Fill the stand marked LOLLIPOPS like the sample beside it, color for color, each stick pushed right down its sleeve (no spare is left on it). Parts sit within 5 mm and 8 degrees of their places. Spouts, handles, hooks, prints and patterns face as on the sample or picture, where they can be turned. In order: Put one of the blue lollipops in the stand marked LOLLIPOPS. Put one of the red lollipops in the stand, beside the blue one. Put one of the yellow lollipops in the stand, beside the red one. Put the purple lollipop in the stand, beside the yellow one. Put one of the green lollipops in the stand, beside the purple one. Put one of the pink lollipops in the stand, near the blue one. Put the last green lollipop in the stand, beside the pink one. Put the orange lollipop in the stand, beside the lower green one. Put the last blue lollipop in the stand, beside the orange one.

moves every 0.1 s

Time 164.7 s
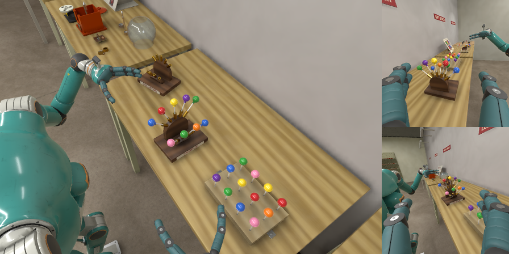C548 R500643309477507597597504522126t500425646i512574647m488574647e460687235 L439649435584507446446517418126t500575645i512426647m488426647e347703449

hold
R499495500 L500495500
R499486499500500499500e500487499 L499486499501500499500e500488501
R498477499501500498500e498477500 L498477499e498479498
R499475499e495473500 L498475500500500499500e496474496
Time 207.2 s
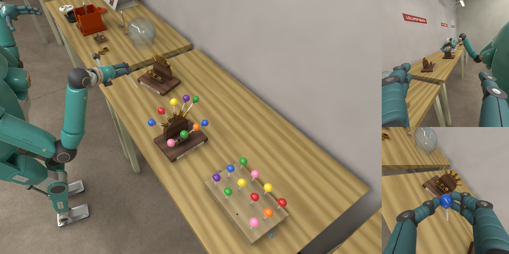C548 R428659475541547578581442492017t500483645i512517646m488517646e379693396 L304639545584507446446517418126t500575645i512426647m488426647e257700541

R500494556496501498500
R501494556497501499500
R501494556497501499500
R501494556497501498500
R501495557497502498500
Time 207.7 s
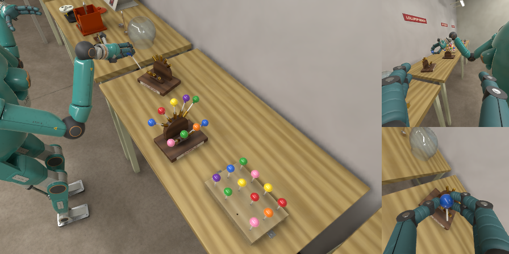C548 R428656505544551574579439495017t500483645i512517646m488517646e383683418 L304639545584507446446517418126t500575645i512426647m488426647e257700541

R502495556497502499500
R503496556496501499500
R504498556496501498500
R505500553497501498500
R507503542498501499500
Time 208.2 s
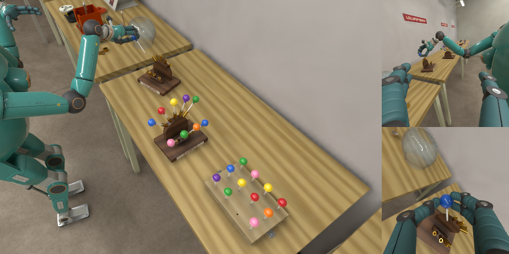C548 R429654535548555568577436497017t500483645i512517646m488517646e383668438 L304639545584507446446517418126t500575645i512426647m488426647e257700541

R508506529498501499500
R509508512
R508508501
R507507496
R504504497
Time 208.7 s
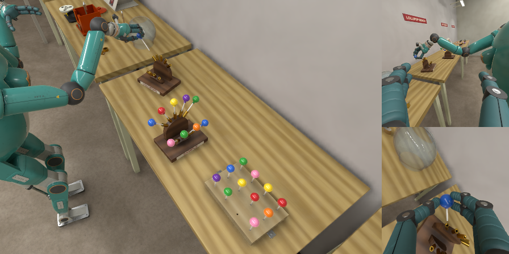C548 R433658542549556567576435498017t500483645i512517646m488517646e382664442 L304639545584507446446517418126t500575645i512426647m488426647e257700541

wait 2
R500500500
hold
R500501500
R502504498
R504507495
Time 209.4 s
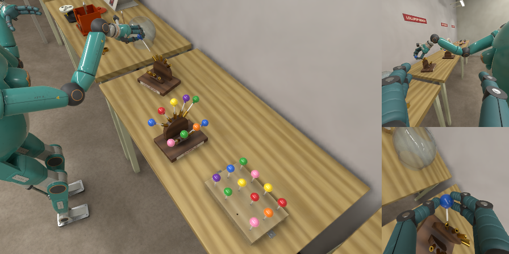C548 R434659541549555567576435498017t500483645i512517646m488517646e382664441 L304639545584507446446517418126t500575645i512426647m488426647e257700541

R505509493
R506510493
R507510493
R508509494
R508509494
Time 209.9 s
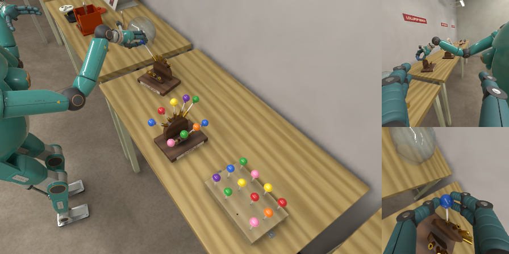C548 R437664538549555567576435498017t500483645i512517646m488517646e382668438 L304639545584507446446517418126t500575645i512426647m488426647e257700541

R507508494
R505507496500500500500
R503504498
hold
hold
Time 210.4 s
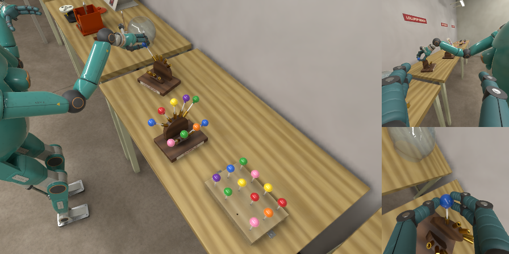C548 R439666536549555567576435498017t500483645i512517646m488517646e383669437 L304639545584507446446517418126t500575645i512426647m488426647e257700541

R503503498
R505505496
R506507495
R506506496
R504505497
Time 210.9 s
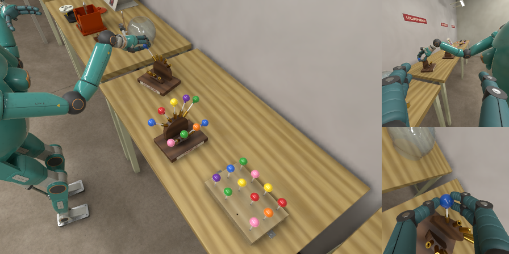C548 R440668535549555568576435498017t500483645i512517646m488517646e383670436 L304639545584507446446517418126t500575645i512426647m488426647e257700541

R504505497
hold
hold
R504504498t500512496i500490497m500491497
R504503498t500501500i500499500m500499500
R503502498t500499500i500501500m500502500
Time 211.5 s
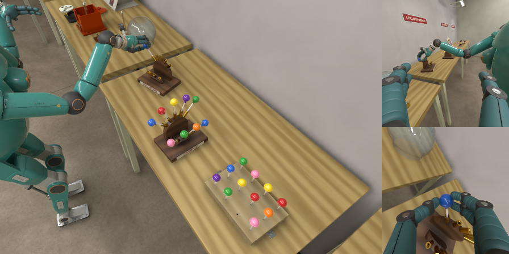C548 R440668535549555568576435498019t500481645i512518646m488517646e383670435 L304639545584507446446517418126t500575645i512426647m488426647e257700541

R502502499t500498500i500503500m500503500
R502501499t500497500i500504500m500504500
R500499499t500492500i500508500m500508500
R495493497t500490500i500509500m500509500
R490486492i500507500
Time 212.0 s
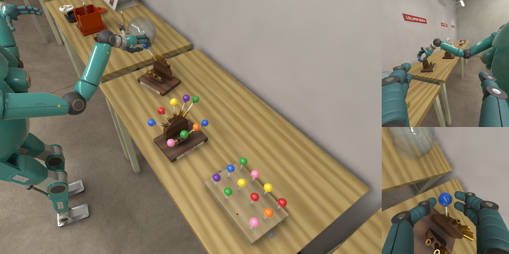C548 R439667534549555567576435498037t500472646i512527647m488526646e383670435 L304639545584507446446517418126t500575645i512426647m488426647e257700541

R493482481502503500500t500496500i500503500
R499480470504507501500
R509481461505511501500
R517482456506514502500
R523484454507515502500
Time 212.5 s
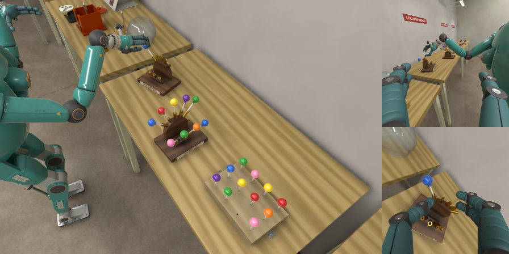C548 R443656515559551562575438479042t500470646i512529647m488528646e384675429 L304639545584507446446517418126t500575645i512426647m488426647e257700541

R525485454508516502500e506506482
R527486455508516502500
R528488455508516502500
R529488455508516502500
R529488455508516502500
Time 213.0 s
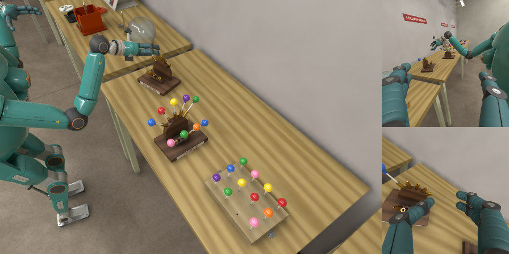C548 R459649491574545550567446449042t500470646i512529647m488528646e387677421 L304639545584507446446517418126t500575645i512426647m488426647e257700541

R530489455507516502500
R530490456507516502500
R529490459507516502500
R527491462507515501500e507494492
R521492470506512501500e506495492
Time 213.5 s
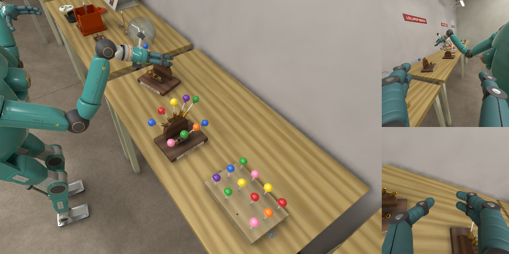C548 R475644468584543533551457425042t500470646i512529647m488528646e390675416 L304639545584507446446517418126t500575645i512426647m488426647e257700541

R515495479504508501500
R507498490502504500500
R502499497
hold
hold
B501498500
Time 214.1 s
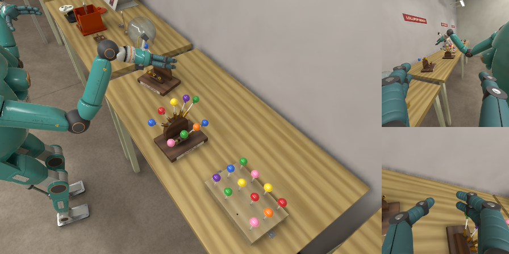C548 R478643464586542530547459422042t500470646i512529647m488528646e391675415 L304639545584507446446517418126t500575645i512426647m488426647e257700541

B502494500
B504489500
B507483500
B509478500
B511473500
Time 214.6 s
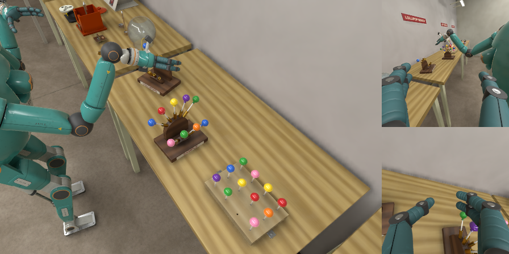C548 R483643460586542530547459422042t500470646i512529647m488528646e397675410 L309639540584507446446517418126t500575645i512426647m488426647e263700536

B512469500
B513466500
B514465500
B514464500
B514464500
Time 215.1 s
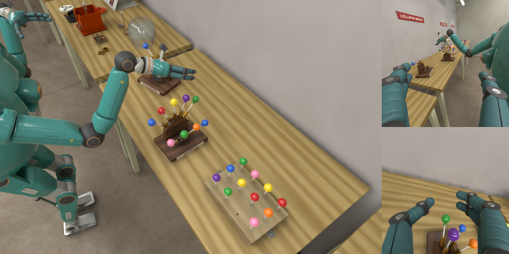C548 R498643446586542530547459422042t500470646i512529647m488528646e411675397 L324639527584507446446517418126t500575645i512426647m488426647e277700523

B513466500
B512468500
B511471500
B510476500
B508480500
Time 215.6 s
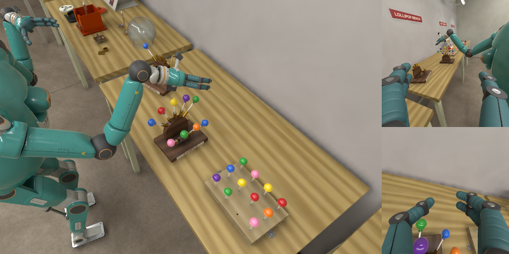C548 R511643434586542530547459422042t500470646i512529647m488528646e424675384 L337639514584507446446517418126t500575645i512426647m488426647e290700510

B506486500
B503492500
hold
hold
hold
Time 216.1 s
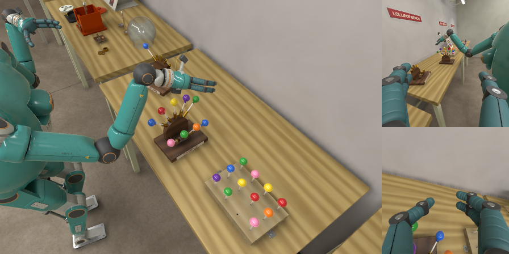C548 R513643431586542530547459422042t500470646i512529647m488528646e427675381 L340639512584507446446517418126t500575645i512426647m488426647e293700507

hold
hold
R503502493501502500500
R506505484502505501500
R510510472504508501500
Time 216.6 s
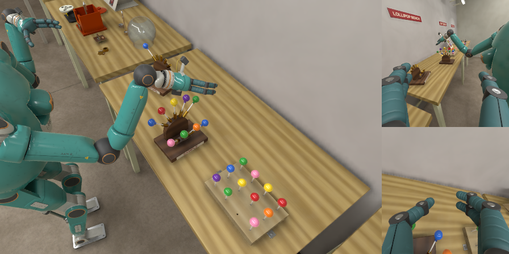C548 R515644428587542527545460420042t500470646i512529647m488528646e427675381 L340639512584507446446517418126t500575645i512426647m488426647e293700508

R514514464506511501500
R517517458507513502500
R517519456507514502500
R517519455507515502500
R517519455507515502500e498506487
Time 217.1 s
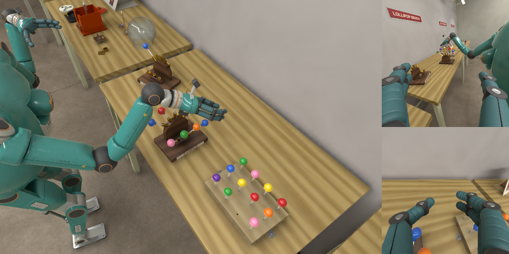C548 R524653406590543512525472407042t500470646i512529647m488528646e425680375 L340639512584507446446517418126t500575645i512426647m488426647e293700507

R517518456507515502500e500504487
R517519455507515502500
R517518455507515502500
R516516455507515501500
R515517454507515502500
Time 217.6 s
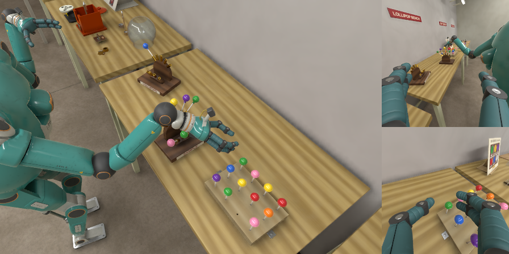C548 R533662382589546493499485401042t500470646i512529647m488528646e425681370 L340639512584507446446517418126t500575645i512426647m488426647e293700508

R514517453507515502500
R514515453508515502500
R513516454508515502500e507492489
R514518455507515502500e508490488
R515522458506513502500
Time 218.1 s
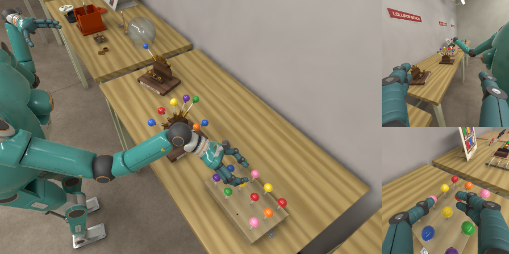C548 R541672356582552476472498404042t500470646i512529647m488528646e428678365 L340639512584507446446517418126t500575645i512426647m488426647e293700508

R516525469504509501500
R516526482502505500500
R513521491
R509515495
R505509498
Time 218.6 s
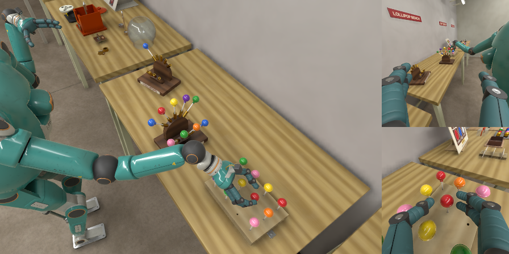C548 R549683346579553470464502407042t500470646i512529647m488528646e431674362 L340639512584507446446517418126t500575645i512426647m488426647e293700507

R503505499
hold
hold
hold
R500501500t500505500i500495500m500496500
R500502499
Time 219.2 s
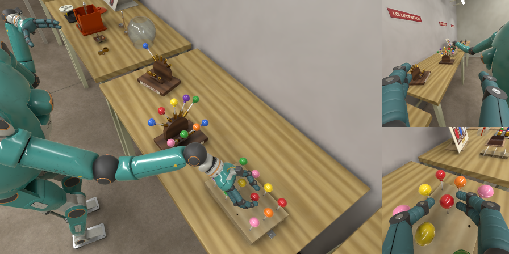C548 R549685346579553470464502407038t500472646i512527647m488527646e431674362 L340639512584507446446517418126t500575645i512426647m488426647e293700508

Rt500505500i500495500m500496500
Rt500505500i500495500m500496500
Rt500505500i500495500m500496500
Rt500505500i500495500m500496500
Rt500505500i500495500m500496500
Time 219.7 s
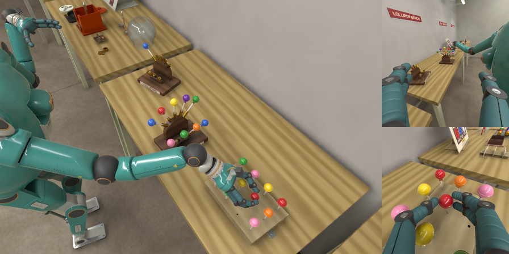C548 R549685346579553470464502407024t500479646i512520647m488521646e431674361 L340639512584507446446517418126t500575645i512426647m488426647e293700508

R500498500t500505500i500495500m500496500
R500490500t500500499i500500499m500496500
R500480500t500499499i500500499m500496500
R499468501m500496500
R497460504500498500500t500501500m500501500
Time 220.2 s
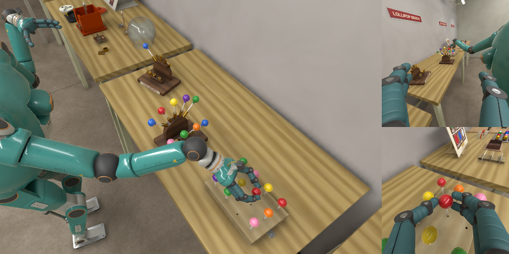C548 R549675346579553471464502407023t500479645i512520646m488517647e433671362 L340639512584507446446517418126t500575645i512426647m488426647e293700508

R494454513499495500500t500511497i500493498m500495498
R491456519498493501500t500518493i500487496m500489496
R493471515t500515494i500488496
R498490506499498500500t500516493i500486495m500487495
Rm500487495
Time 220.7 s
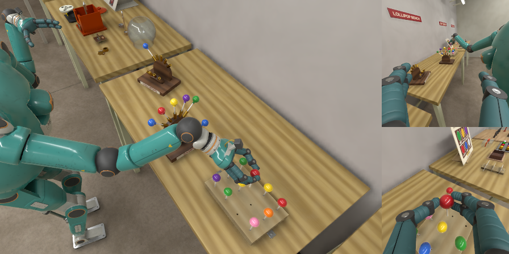C548 R546660352581553476471500404018t500482644i512519646m488517646e435667364 L340639512584507446446517418126t500575645i512426647m488426647e293700507

Ri500485495m500486495
R499497502500499500500t500517493
R493485516499494500500i500484495m500485495
R487473532497488500500t500518492i500484494m500485494e499500505
R483470542496484500500e499500507
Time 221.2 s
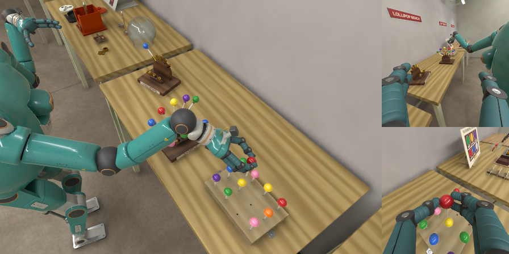C548 R543652361584552484483497402018t500482644i512518646m488516646e435667366 L340639512584507446446517418126t500575645i512426647m488426647e293700508

R482474546495483500500t500520491i500483493m500484493e499500509
R482479548495482500500t500522490i500481493m500482493
R481481549495482500500
R481483550495482501500
R481486550495482501500
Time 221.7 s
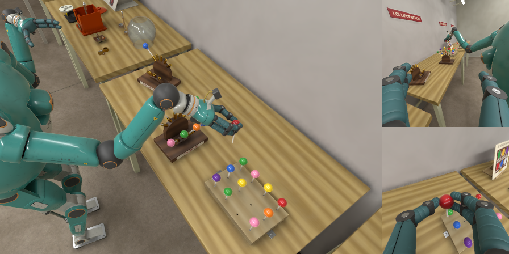C548 R532642388585552507516488402017t500482644i512518646m488516646e434667372 L340639512584507446446517418126t500575645i512426647m488426647e293700507

R480488550495481500500
R480490550496482500500
R479491551496483500500
R478492550496484500500
R477493550496484501500e499496514
